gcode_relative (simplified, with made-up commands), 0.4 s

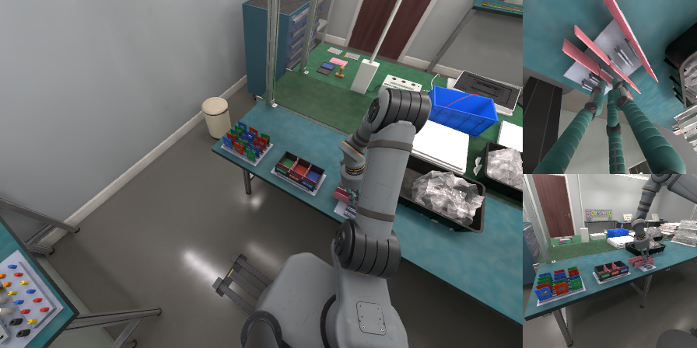R 507 61 827, 0 -42 -91, 100 0 0, 17. Base. Camera -3 208 1584, 45 30 -84, 56 -83 0

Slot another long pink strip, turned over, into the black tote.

G91 G1 X0.2 Y-7.8 Z-15.9 A-0.1 B0.1 C0.4 S17.2
